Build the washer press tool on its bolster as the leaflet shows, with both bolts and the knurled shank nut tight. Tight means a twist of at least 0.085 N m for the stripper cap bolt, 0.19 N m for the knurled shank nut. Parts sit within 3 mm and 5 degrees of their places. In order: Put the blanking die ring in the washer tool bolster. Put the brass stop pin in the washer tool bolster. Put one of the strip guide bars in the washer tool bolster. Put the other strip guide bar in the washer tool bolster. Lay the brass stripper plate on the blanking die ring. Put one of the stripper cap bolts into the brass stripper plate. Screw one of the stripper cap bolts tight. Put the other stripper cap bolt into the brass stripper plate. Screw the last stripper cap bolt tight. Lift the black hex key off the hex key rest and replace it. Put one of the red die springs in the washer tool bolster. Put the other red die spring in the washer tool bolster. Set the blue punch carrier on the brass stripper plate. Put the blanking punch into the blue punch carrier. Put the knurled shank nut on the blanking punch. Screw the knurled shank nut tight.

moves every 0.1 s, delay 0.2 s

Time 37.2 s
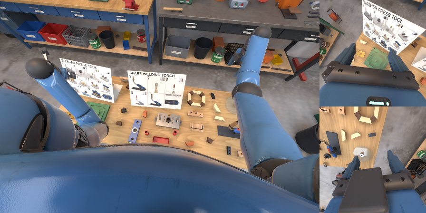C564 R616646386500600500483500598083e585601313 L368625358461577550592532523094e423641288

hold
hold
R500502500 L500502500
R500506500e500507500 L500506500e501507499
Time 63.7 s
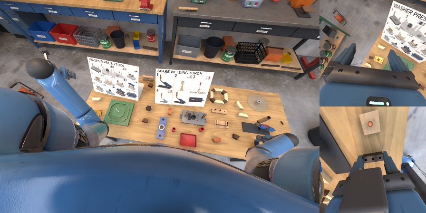C564 R672719280503600501482502402058e598636254 L368625358461577550592532523094e423641288

R474471517506500488500
R467472522508500485500
R462473524508500487500
R460475524507499491500
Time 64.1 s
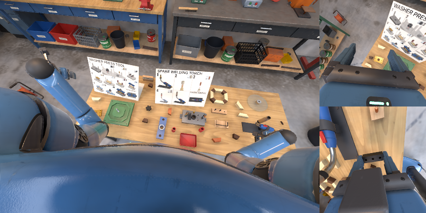C564 R664707286518598508483512402058e583644251 L369625358461577550592532523094e423641288

R461479524506499496500
R461482523505499500500
R460484524504499502500
R457485525504499503500
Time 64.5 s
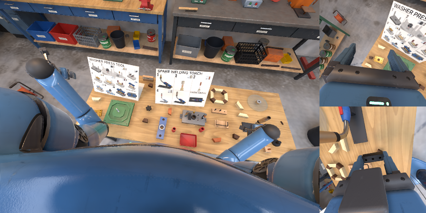C564 R644695298528594519486523404058e561650244 L369625358461577550592532523094e423641288

R454487526504499503500
R452490527504499504500
R452492527504499504500
R452495527503499504500
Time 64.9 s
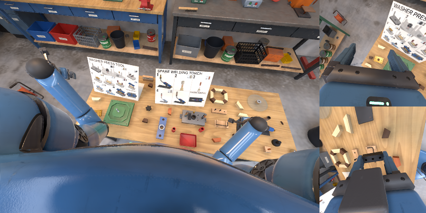C564 R624690309524594524486528405058e554650240 L369625358461577550592532523094e423641288

R452499527502498505500
R452502526501498507500
R454504524497499508500
R456506523493500508500
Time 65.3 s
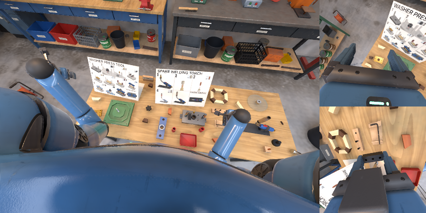C564 R605689320518594527486530406058e553650238 L369625358461577550592532523094e423641288

R456510521489500509500
R456514520486499509500
R463518517486499507500
R473522513489500505500
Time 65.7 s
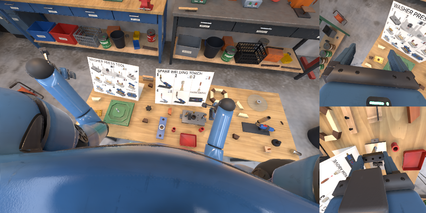C564 R586692329506599515483515403058e555650245 L369625358461577550592532523094e423641288

R485525507494500503500
R493527502497500502500
R498527500
R500525500
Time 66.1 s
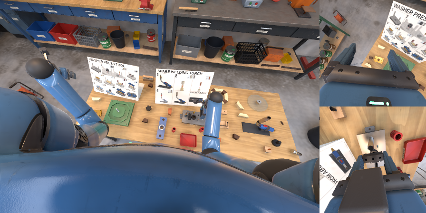C564 R575705333500600500483500401058e557648256 L369625358461577550592532523094e423641288

R500519500
R500512500
R500506500
hold
